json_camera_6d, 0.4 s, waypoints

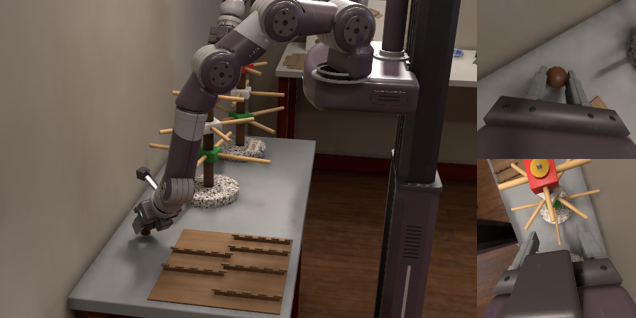R -50 -255 1762, -17 98 -12, -94 -13 30, 72. L -230 161 1516, -43 44 79, 80 -21 56, 36. Base. Camera 763, 1 -93 -38
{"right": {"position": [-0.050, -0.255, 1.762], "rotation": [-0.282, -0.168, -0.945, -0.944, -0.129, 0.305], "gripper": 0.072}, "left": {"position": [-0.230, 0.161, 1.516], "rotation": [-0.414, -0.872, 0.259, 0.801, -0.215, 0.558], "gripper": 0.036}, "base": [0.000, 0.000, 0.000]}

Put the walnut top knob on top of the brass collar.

{"right": {"position": [-0.050, -0.255, 1.762], "rotation": [-0.282, -0.169, -0.945, -0.944, -0.129, 0.305], "gripper": 0.072}, "left": {"position": [-0.230, 0.173, 1.521], "rotation": [-0.415, -0.872, 0.259, 0.801, -0.215, 0.559], "gripper": 0.026}, "base": [0.000, 0.000, 0.000]}
